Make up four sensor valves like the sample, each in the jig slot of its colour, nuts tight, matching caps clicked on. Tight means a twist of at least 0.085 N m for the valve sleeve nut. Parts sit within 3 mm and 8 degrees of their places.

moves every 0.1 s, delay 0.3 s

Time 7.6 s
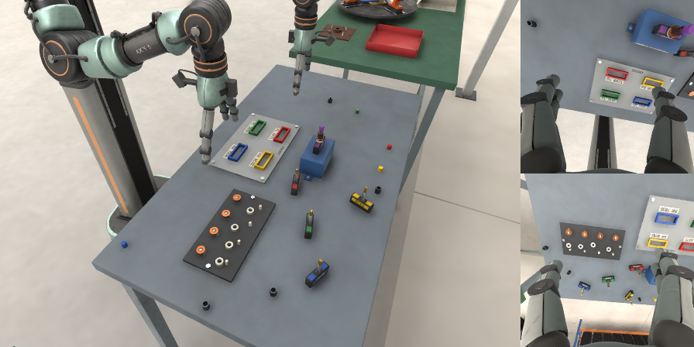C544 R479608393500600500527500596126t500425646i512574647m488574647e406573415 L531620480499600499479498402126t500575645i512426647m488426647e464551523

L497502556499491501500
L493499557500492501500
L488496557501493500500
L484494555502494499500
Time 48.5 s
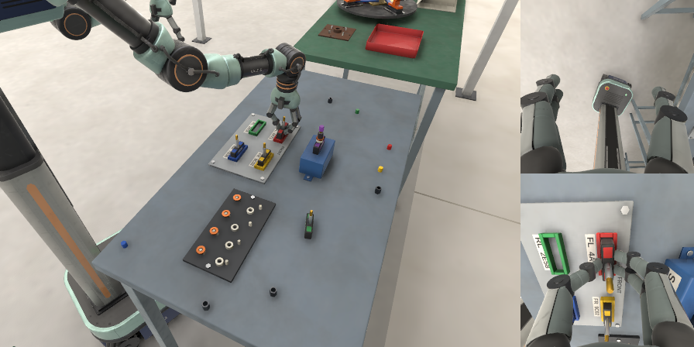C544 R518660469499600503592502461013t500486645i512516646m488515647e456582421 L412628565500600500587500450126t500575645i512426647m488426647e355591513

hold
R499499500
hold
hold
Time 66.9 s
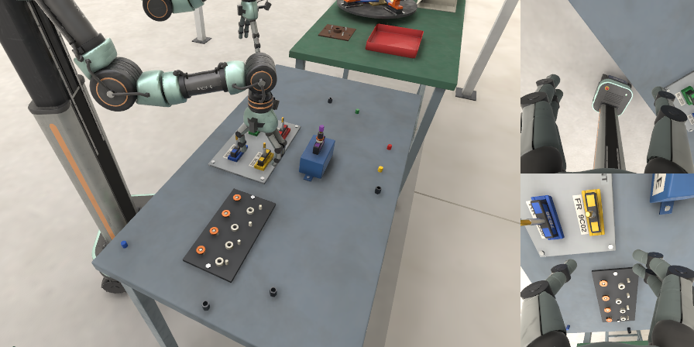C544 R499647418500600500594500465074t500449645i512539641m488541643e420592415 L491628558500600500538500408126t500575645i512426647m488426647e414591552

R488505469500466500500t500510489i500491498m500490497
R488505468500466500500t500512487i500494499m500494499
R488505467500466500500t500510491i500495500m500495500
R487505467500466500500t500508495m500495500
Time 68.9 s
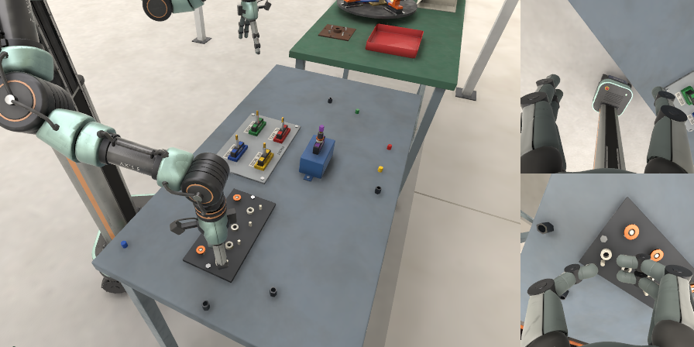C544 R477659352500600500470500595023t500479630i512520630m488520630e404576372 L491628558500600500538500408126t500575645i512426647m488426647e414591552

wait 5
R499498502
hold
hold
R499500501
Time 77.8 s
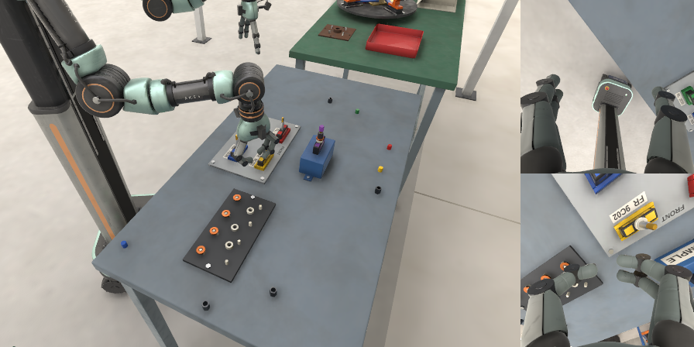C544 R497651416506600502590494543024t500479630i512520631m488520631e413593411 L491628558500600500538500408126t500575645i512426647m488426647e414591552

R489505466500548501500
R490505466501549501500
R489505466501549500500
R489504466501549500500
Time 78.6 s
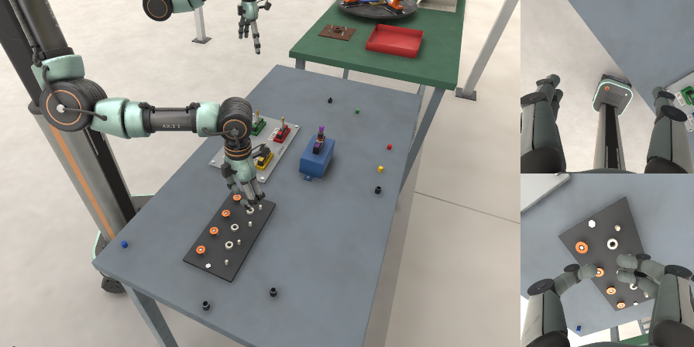C544 R488656386501600497549497413024t500479630i512520631m488520631e408587389 L491628558500600500538500408126t500575645i512426647m488426647e414591552

R490504470501546500500
R491503473501542499500
R494502481500530499500
R495501488500519500500
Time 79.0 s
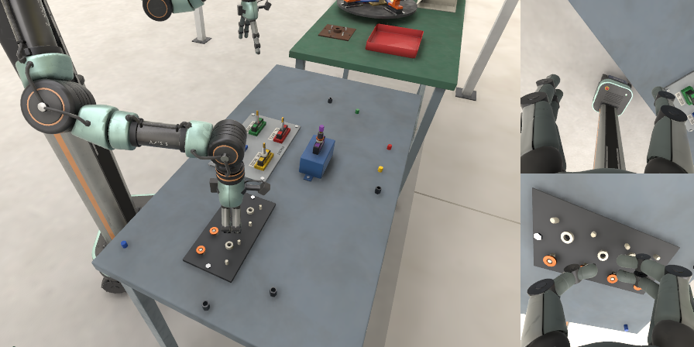C544 R484658373499600499487499401024t500479630i512520631m488520631e407583383 L491628558500600500538500408126t500575645i512426647m488426647e414591552

R497499495500509500500
hold
hold
hold
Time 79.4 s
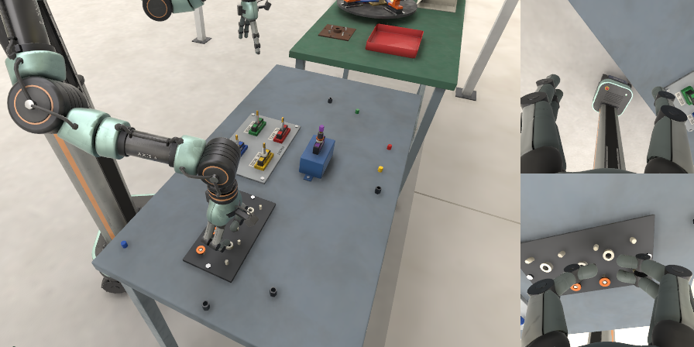C544 R482660363499600501441500419024t500479630i512520631m488520631e406580378 L491628558500600500538500408126t500575645i512426647m488426647e414591552

R499499501
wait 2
R500505501
R500511501
R500516502
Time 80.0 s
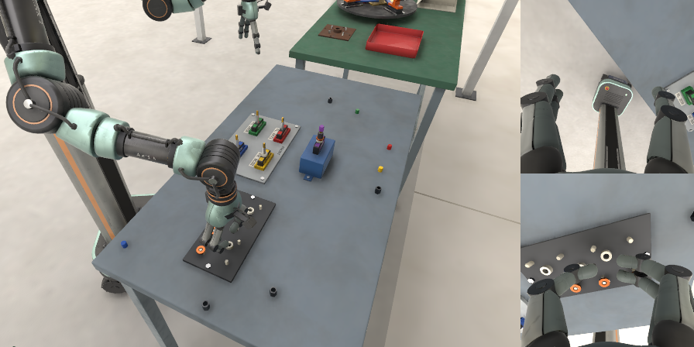C544 R482660363499600500441500419024t500479630i512520631m488520631e406580378 L491628558500600500538500408126t500575645i512426647m488426647e414591552

R500518502t500504500i500496500m500496500
R499515502t500505500i500495500m500495500
R499510501i500495500m500495500
R498505500t500503500i500495500m500495500
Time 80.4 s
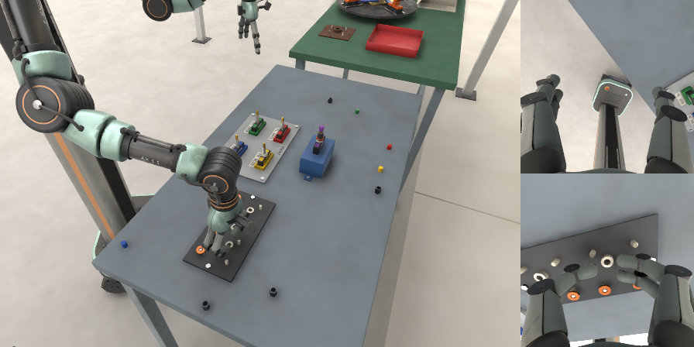C544 R482665363499600500441500419024t500479630i512520631m488520631e408581381 L491628558500600500538500408126t500575645i512426647m488426647e414591552

Rt500503500i500495500m500495500
Rt500503500i500495500m500495500
Rt500499500i500495500m500495500
R499498501t500500499i500499499m500499499
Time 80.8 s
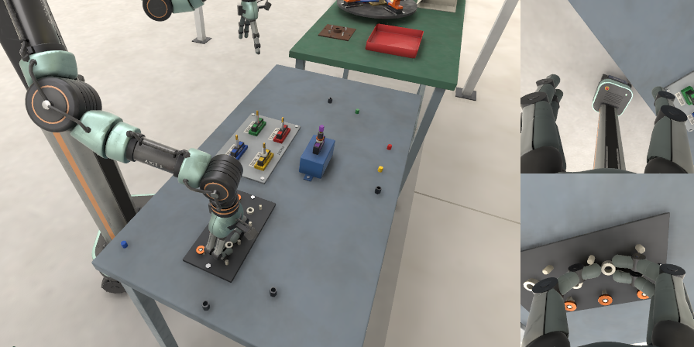C544 R482669363500600500441500419012t500484629i512513631m488513631e410582383 L491628558500600500538500408126t500575645i512426647m488426647e414591552

R499490501t500503498i500499498m500499498
R499481500m500499498
R499475500t500505498i500497499m500497499
R499476501
R498486501t500503499
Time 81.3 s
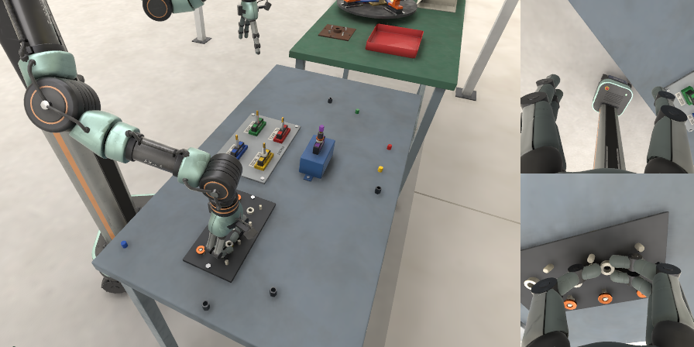C544 R482667363500600500441500419010t500484629i512511630m488512630e408582381 L491628558500600500538500408126t500575645i512426647m488426647e414591552

R499494501
hold
hold
B500501501
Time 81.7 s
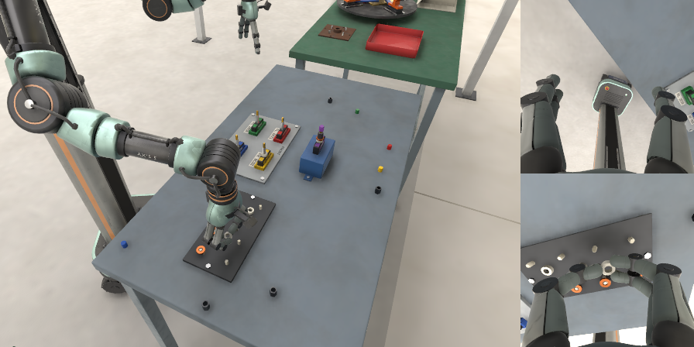C544 R482660363500600500441500419009t500486629i512511631m488512631e406580378 L491628558500600500538500408126t500575645i512426647m488426647e414591552

B498509509
B496524522
B493538534
B492544540
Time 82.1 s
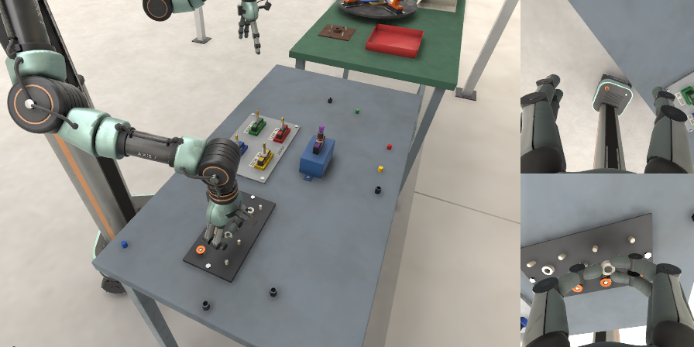C544 R482660364499600500441500419009t500485629i512511631m488512631e407580380 L491628559500600500539500408126t500575645i512426647m488426647e413591554

B493540538
B495527526
B498511511
hold
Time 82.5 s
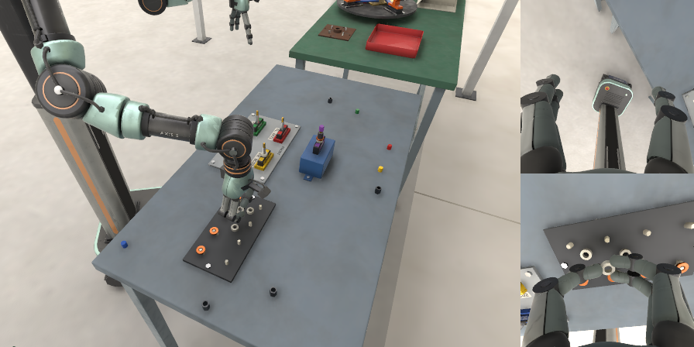C544 R489660388499600501448500414009t500485629i512511631m488512631e412580396 L480628583500600501547500412126t500575645i512426647m488426647e404591571

hold
hold
hold
hold
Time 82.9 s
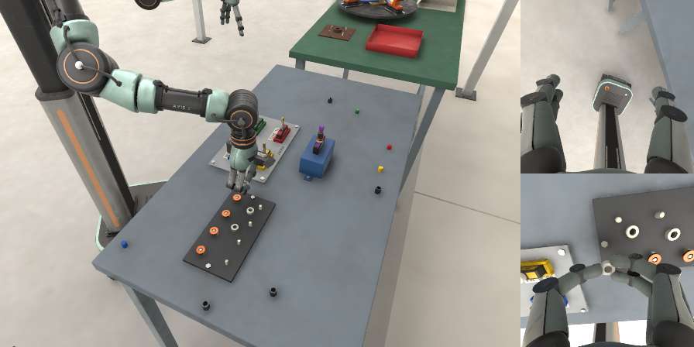C544 R491660401499600500453500412009t500485629i512511631m488512631e415580405 L473627594500600500551500414126t500575645i512426647m488426647e399591578

hold
hold
hold
hold
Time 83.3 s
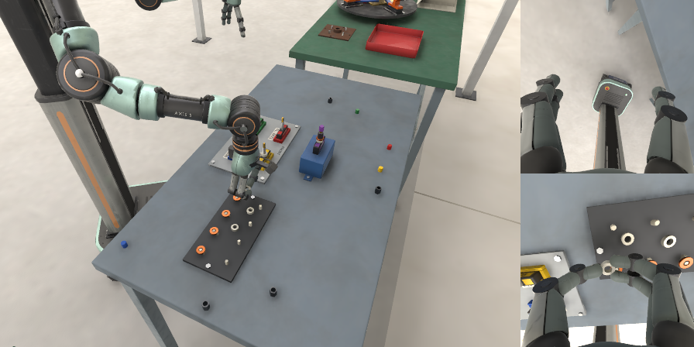C544 R491659401500600500452500412009t500485629i512511631m488512631e415580405 L473628596500600500551500414126t500575645i512426647m488426647e398591579

R500497509500496500500
R500493521499491500500
R501489538498484500500t500502500i500496498m500496498
R503486552498479501500
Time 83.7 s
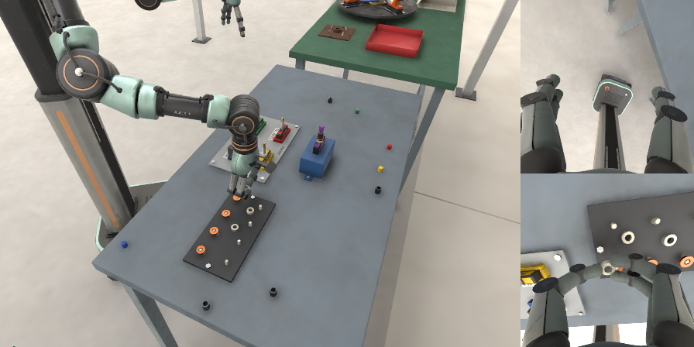C544 R491660400499600500452500412009t500485629i512511631m488512631e415580405 L474628594500600500551500414126t500575645i512426647m488426647e398591578

R504485562498476501500
R505484563498476500500
R505485565498477500500
R505487566498479500500
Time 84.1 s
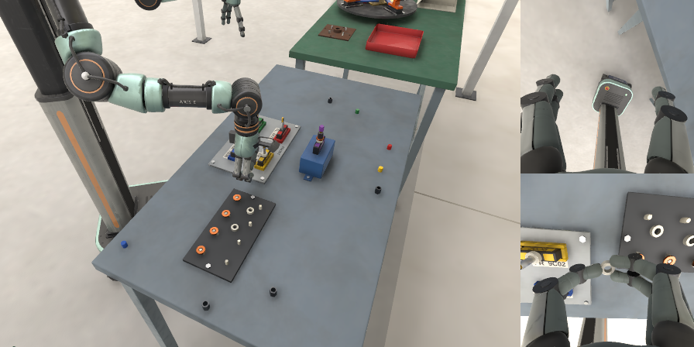C544 R492656416499600498473498404009t500485629i512511631m488511631e414585412 L473628595500600500551500414126t500575645i512426647m488426647e398591578

R504490569498479500500
R504493568498480500500
R505494565498481500500
R504495559498483499500
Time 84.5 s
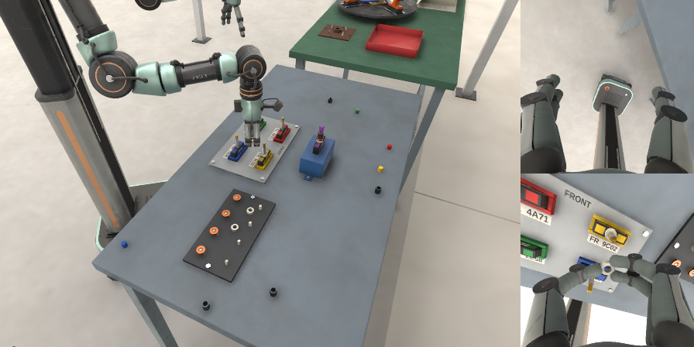C544 R495650444500600495508495400009t500485630i512511631m488511631e416593433 L474628595500600500551500414126t500575645i512426647m488426647e398591578

R502496542499488499500
R501497524499492500500
R500499511500496500500
hold
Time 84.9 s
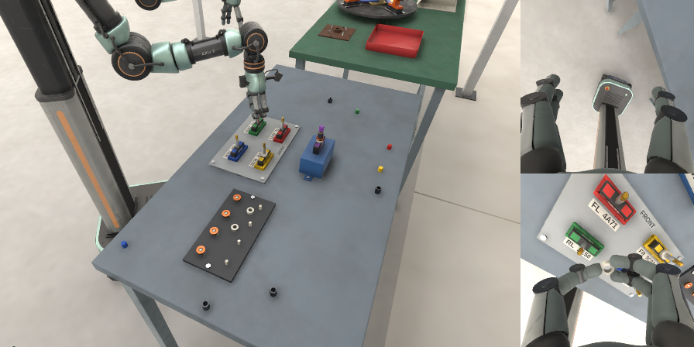C544 R497648472503600492536492407009t500485630i512511631m488511631e418593459 L474628595500600500551500414126t500575645i512426647m488426647e398591578

hold
hold
hold
R499504500501500500500
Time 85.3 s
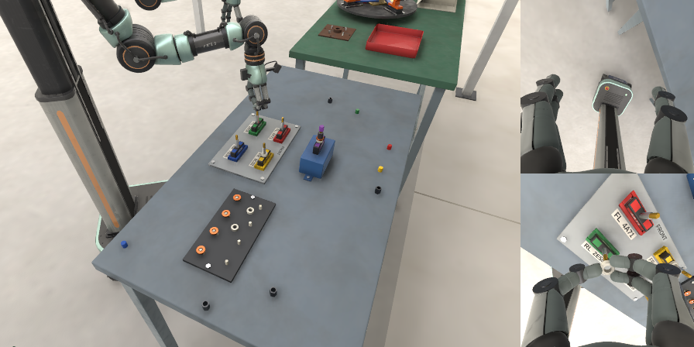C544 R498647479503600492542491410009t500485630i512511631m488511631e418592465 L473628595500600500551500414126t500575645i512426647m488426647e398591578

R500509501501500501500
R500512500
R500513500
R499515500
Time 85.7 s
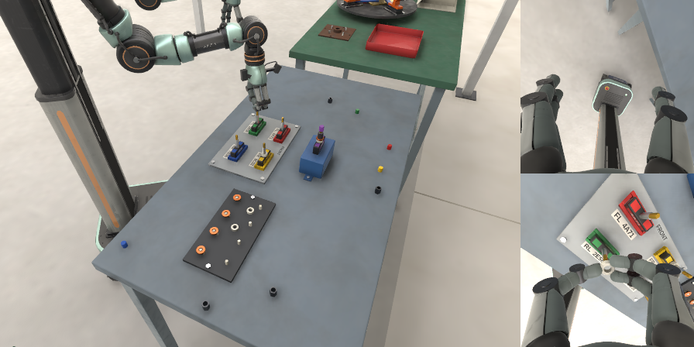C544 R498649479503600493542492410009t500485630i512511631m488511631e419592465 L473628595500600500551500414126t500575645i512426647m488426647e398591578

R499514500
R498514500
R499513500
R499513499
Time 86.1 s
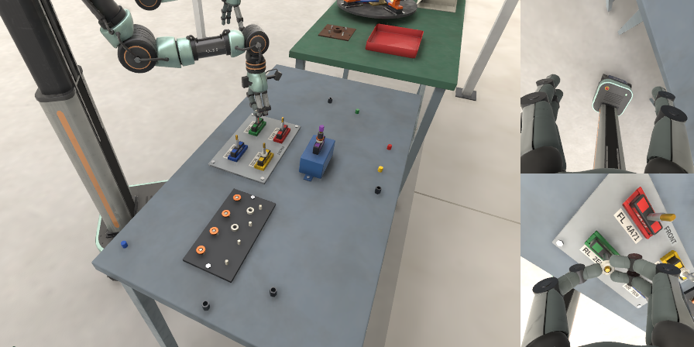C544 R498655479502600493542492410009t500485630i512511631m488511631e419592464 L474628595500600500551500414126t500575645i512426647m488426647e398591578

R499510499i500498498m500498498
R499505500t500501500i500499500m500499500
R499501500t500499500i500501500m500501500
Rt500498500i500502500m500502500
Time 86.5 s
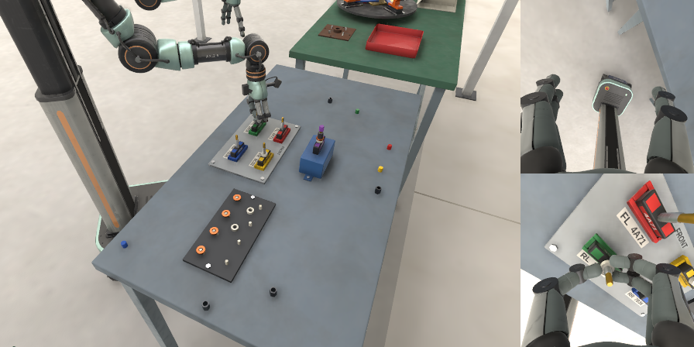C544 R498661479502600493542492410009t500485630i512511631m488511631e420592464 L473628595500600500551500414126t500575645i512426647m488426647e398591578

Rt500496500i500504500m500504500
Rt500495500i500505500m500505500
Rt500495500i500507500m500507500
hold
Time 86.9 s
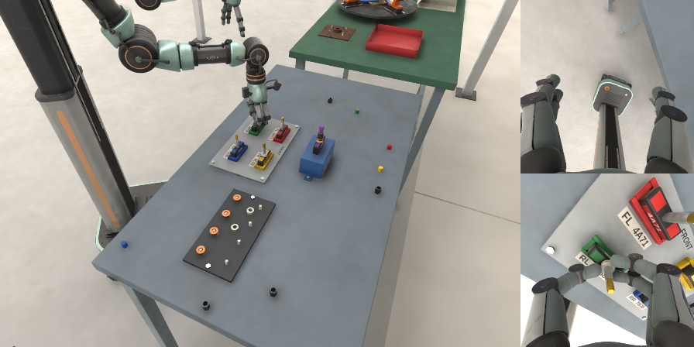C544 R498662479502600493542492410012t500483630i512512631m488513631e420592464 L473628595500600500551500414126t500575645i512426647m488426647e398591578

hold
hold
hold
Rt500501500
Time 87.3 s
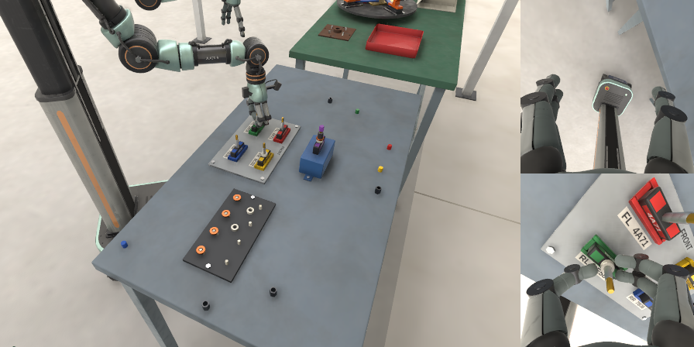C544 R498662479502600493542492410024t500478630i512519631m488520631e420592464 L473628595500600500551500414126t500575645i512426647m488426647e398591578

hold
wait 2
R499490500
R499480499
R498471495501501500500
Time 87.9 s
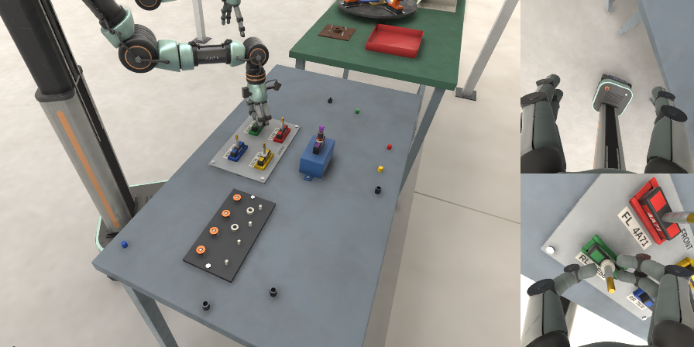C544 R498662479502600493542492410024t500478630i512520631m488520631e420592464 L473628595500600500551500414126t500575645i512426647m488426647e398591578

R498467489501503500500
R498475473500508500500
R497488455500514501500
R497497441502518501500
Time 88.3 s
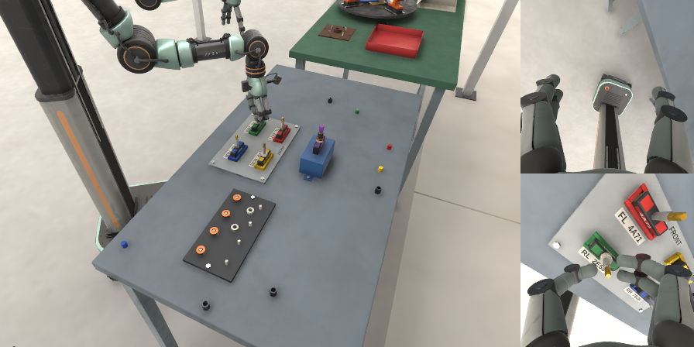C544 R498655479503600493542493409024t500479630i512520631m488520631e419593463 L474628595500600500551500414126t500575645i512426647m488426647e398591578

R497500434502519501500
R496503432502519500500
R495505432502520500500
R495509433502521500500
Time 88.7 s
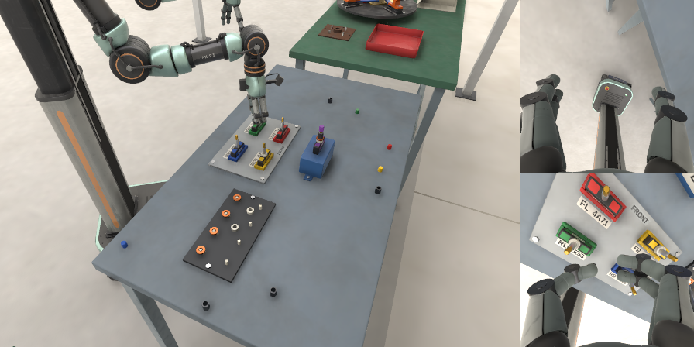C544 R497648461501600494524494403024t500479630i512520631m488520631e418594449 L473628595500600500551500414126t500575645i512426647m488426647e398591578

R496512433501522500500
R496513434501523499500
R496512434501524499500
R495512436501525499500
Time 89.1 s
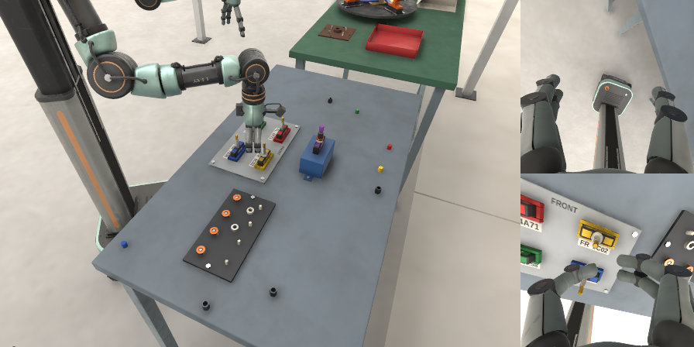C544 R496652427499600497489497401024t500479630i512520631m488520631e417587418 L473628595500600500551500414126t500575645i512426647m488426647e398591578

R496511443501525499500
R497508458501519499500
R497504475500512499500
R498501490
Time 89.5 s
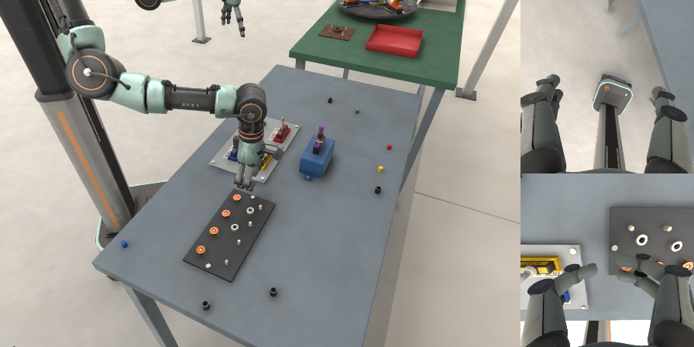C544 R494658399499600500454499411024t500479630i512520631m488520631e418579405 L474628595500600500551500414126t500575645i512426647m488426647e398591578

R499499498499501500500
R499498501
hold
hold
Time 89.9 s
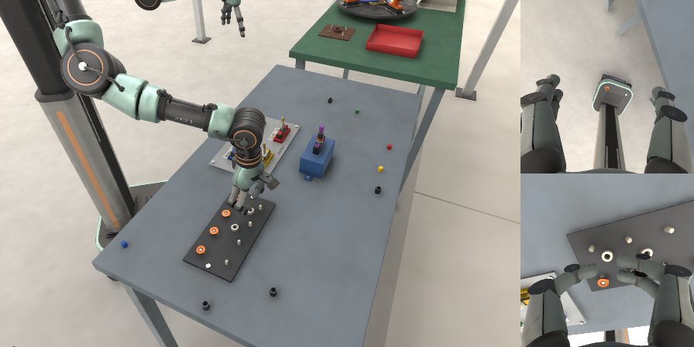C544 R494660389500600501441500419024t500479630i512520631m488520631e419577403 L474628595500600500551500414126t500575645i512426647m488426647e398591578

hold
hold
hold
R499498502
hold
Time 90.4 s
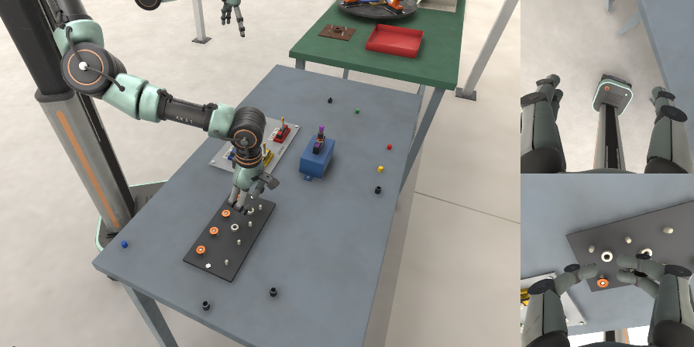C544 R494660389500600500441500419024t500479630i512520631m488520631e419577403 L474628595500600500551500414126t500575645i512426647m488426647e398591578

hold
hold
R499504501
R499511501
R499517501
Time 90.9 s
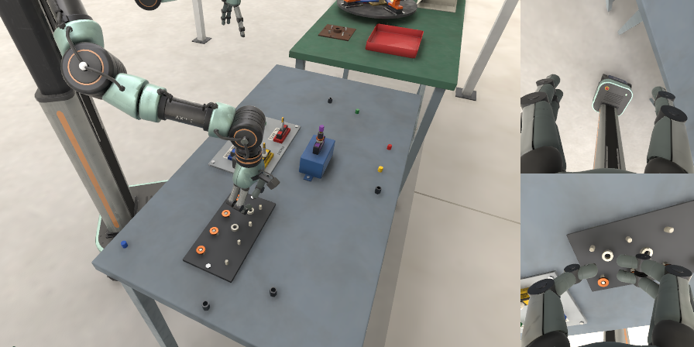C544 R494660390499600500441500419024t500479630i512520631m488520631e419577403 L474628595500600500551500414126t500575645i512426647m488426647e398591578

R499518501t500504500i500495500m500495500
R499514501t500505500
R498510501i500495500m500495500
R499504500t500503500i500495500m500494500
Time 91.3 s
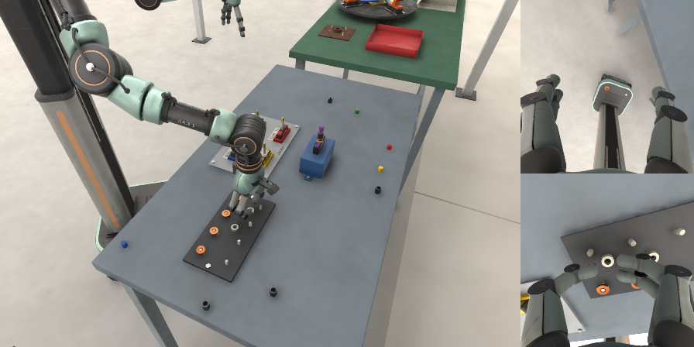C544 R494666390499600500441500419024t500479630i512520631m488520631e421578406 L474628595500600500551500414126t500575645i512426647m488426647e398591578

R498501500t500503500i500495500m500495500
Rt500503500i500495500m500495500
Rt500498500i500500499m500497500
R499499501t500501499i500498499m500499499
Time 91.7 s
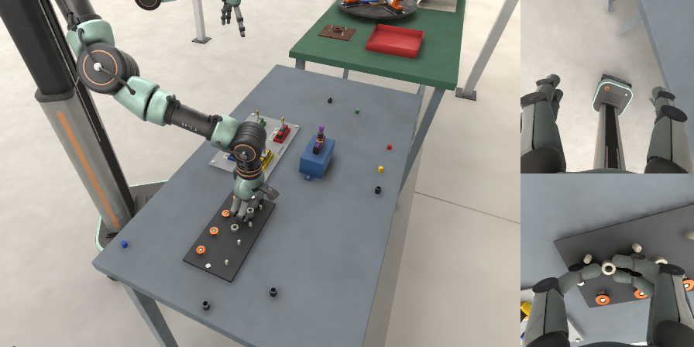C544 R494669390500600500441500419012t500484630i512514631m488513631e424579409 L474628595500600500551500414126t500575645i512426647m488426647e398591578

R499491502t500503497i500497498m500498498
R500482504500499500500
R502476513500493500500t500504498i500496499m500497499
R506474526499486500500m500497499
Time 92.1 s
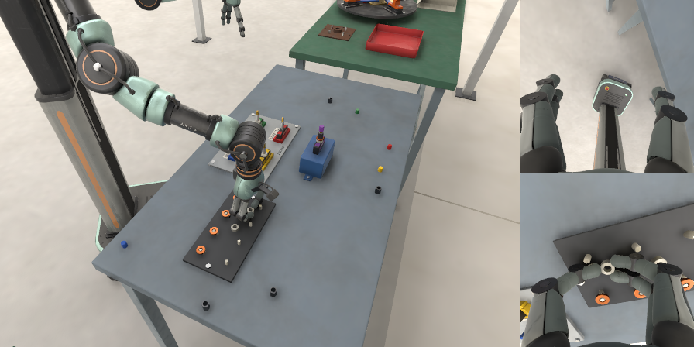C544 R494669390499600500441500419011t500484630i512512631m488511631e423579409 L474628595500600500551500414126t500575645i512426647m488426647e398591578

R512474543499479500500
R516477556499474501500i500497498
R519477563498473501500t500503499
R520478565498474501500
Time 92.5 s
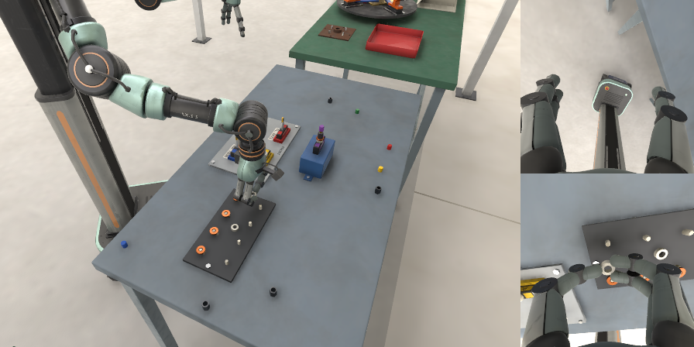C544 R496659398500600499453499412009t500485629i512511631m488511631e420579407 L473627595500600500551500414126t500575645i512426647m488426647e398591578

R519482565498476500500
R518487565498477500500
R519491567498477500500
R519495566498478500500
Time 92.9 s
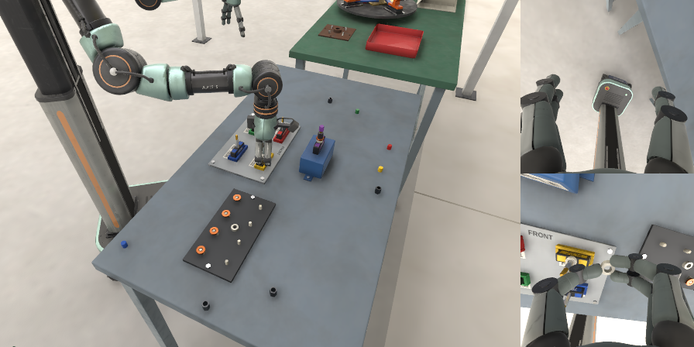C544 R505650425500600496491496400009t500485629i512511631m488511631e424585420 L474628595500600500551500414126t500575645i512426647m488426647e398591578

R518497564498479499500
R516497558498481499500
R512497543499486499500
R507497526499491499500
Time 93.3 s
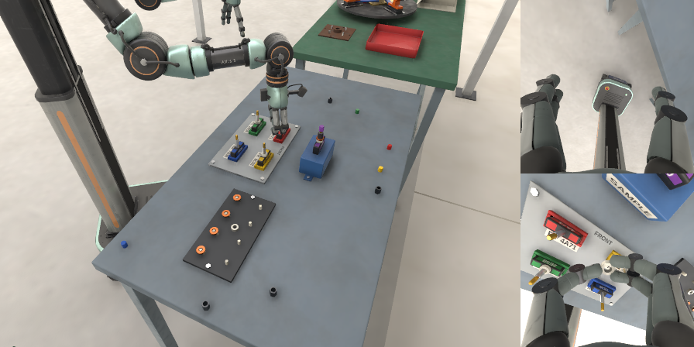C544 R514647457502600493528493404009t500485629i512512631m488511631e434586449 L474628595500600500551500414126t500575645i512426647m488426647e398591578

R502499510
hold
R499499499501500500500
hold
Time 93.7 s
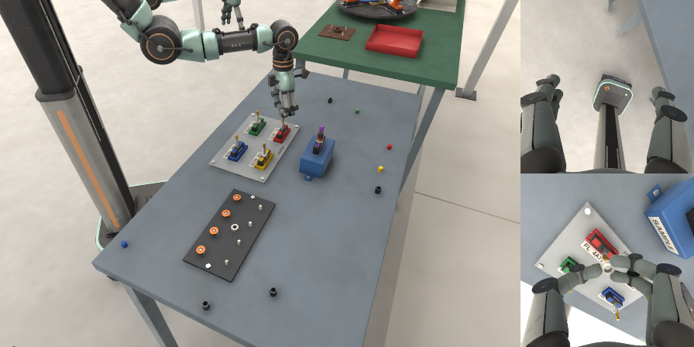C544 R518647470504600492543491410009t500485629i512512631m488511631e438584459 L474628595500600500551500414126t500575645i512426647m488426647e398591578

hold
hold
hold
hold
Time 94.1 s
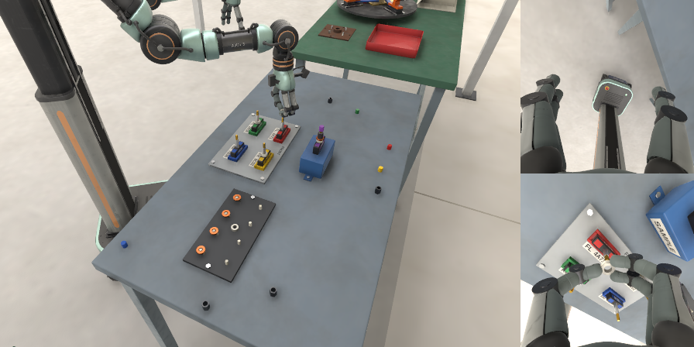C544 R518647470504600492543491410009t500485629i512512631m488511631e438584459 L473628595500600500551500414126t500575645i512426647m488426647e398591578

R498499498
hold
hold
hold
R499505500501500497500
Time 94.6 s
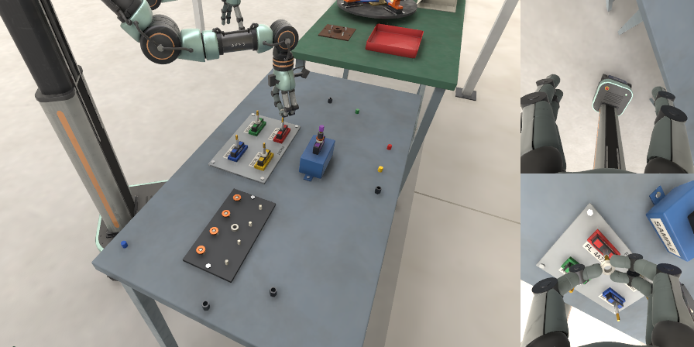C544 R518647470504600492543491410009t500485629i512512631m488511631e438584458 L473628595500600500551500414126t500575645i512426647m488426647e398591578

R499510500502500494500
R499513499501500495500
R499513499
R499514500501500499500
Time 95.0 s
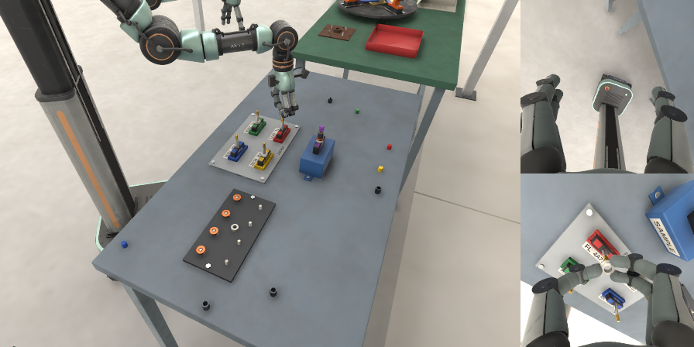C544 R518648470505600493542491410009t500485629i512512631m488511631e437584458 L474628595500600500551500414126t500575645i512426647m488426647e398591578

R499514500t500502500i500496497m500497498
R499515500
R499514500
R499512500
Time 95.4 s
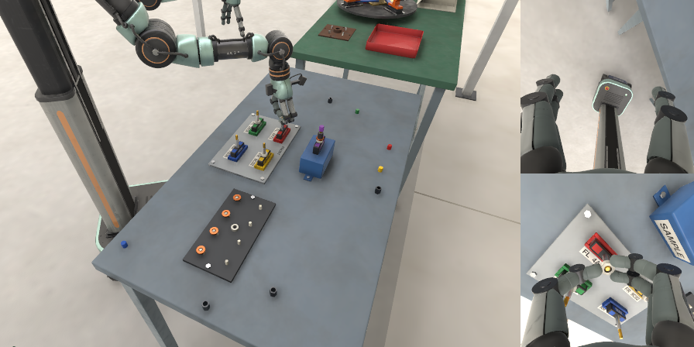C544 R518654470510599494542491410009t500485629i512512631m488511631e435586457 L473628595500600500551500414126t500575645i512426647m488426647e398591578

R499510500i500497499m500498499
R499505500t500501500i500499500m500499500
Rt500499500i500501500m500501500
Rt500498500i500502500m500502500
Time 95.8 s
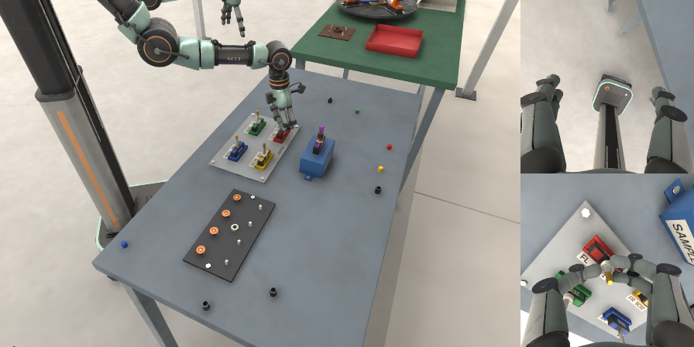C544 R518661470510599495542491410009t500484629i512511630m488511630e436585458 L474628595500600500551500414126t500575645i512426647m488426647e398591578

Rt500496500i500504500m500504500
Rt500495501i500505500m500505500
Rt500495500i500506500m500507500
Rt500496501i500505500
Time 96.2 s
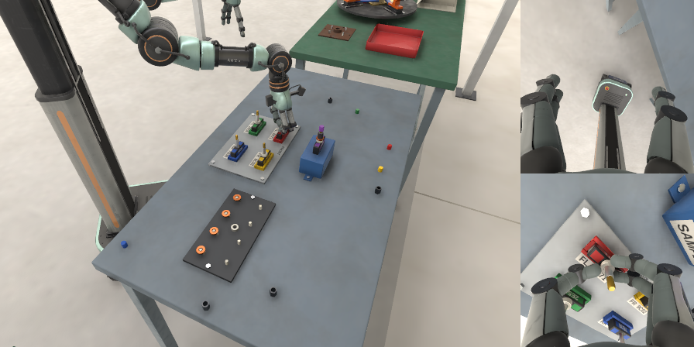C544 R518662470510599495542491410012t500483630i512513631m488512631e436585458 L473628595500600500551500414126t500575645i512426647m488426647e398591578

Rt500497501
Rt500498500
hold
hold
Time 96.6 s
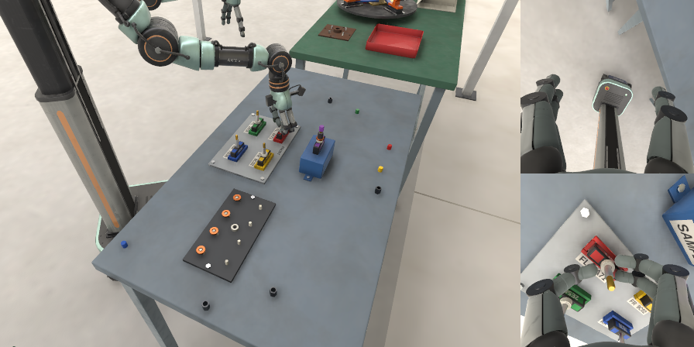C544 R518662470510599495542491410023t500478630i512518631m488518631e436585458 L473628595500600500551500414126t500575645i512426647m488426647e398591578

Rt500502500
hold
hold
R499491500
